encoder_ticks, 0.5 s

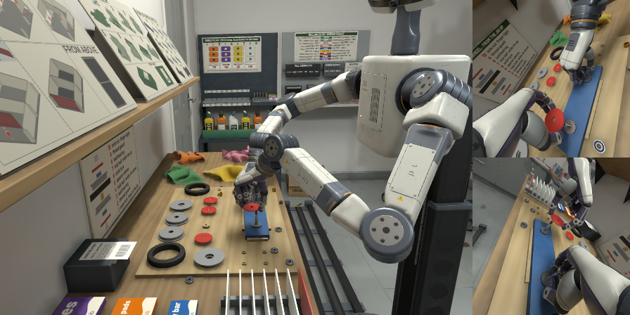R joints 61 48 -90 109 64 -35 2, 473 -82 35, 3 8 -100, 45 89 8, 0, tips 17 35 106, 19 53 108, 7 45 62, -10 43 56, -22 42 51. L joints 31 29 -42 117 37 -80 15, 486 67 97, 0 0 -100, -77 64 0, 43, tips 16 -19 124, 24 -77 125, 6 -77 125, -10 -43 56, -22 -42 51. Torso joints 758. Base. Camera 550 966 522, -2 -96 -29, -100 3 -2
2748,2597,1022,3290,2776,1652,2065,0,17,35,106,19,53,108,7,45,62,-10,43,56,-22,42,51,2401,2384,1565,3385,2469,1138,2218,43,16,-19,124,24,-77,125,6,-77,125,-10,-43,56,-22,-42,51,758,0,0,2048

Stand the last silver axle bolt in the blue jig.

2749,2605,1040,3315,2745,1627,2119,13,17,24,107,18,67,108,7,44,66,-10,42,58,-22,42,51,2374,2393,1559,3406,2453,1146,2228,29,16,-30,122,22,-70,124,6,-73,124,-10,-43,56,-21,-41,52,758,0,0,2048
